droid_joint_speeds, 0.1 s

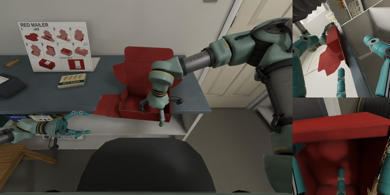R joints 106 19 -113 117 -110 78 115, 409 -45 814, 6 2 -100, -74 68 -3, 121, tips 0 -69 147, 59 34 146, -59 34 146. L joints 28 77 -65 91 -31 83 30, 342 298 787, 8 -99 -9, 0 9 -100, 100, tips 0 58 147, 50 -29 147, -50 -29 147. Torso joints 240. Base. Head 0 49. Camera 97 1 1274, 66 0 -75, 0 -100 0

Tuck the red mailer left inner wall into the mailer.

[0.00, 0.00, 0.00, 0.00, 0.00, 0.00, 0.00, 0.18, 0.000, 0.000, 0.000, 0.000, 0.000, 0.000, 0.000, 0.000, 0.000, 0.07, -0.15, -0.09, 0.13, 0.09, -0.34, 0.13, 0.30, 0.000, 0.000, 0.000, 0.000, 0.000, 0.000, 0.000, 0.000, 0.000, 0.000, 0.000, 0.000, 0.00, 0.00, 0.00]
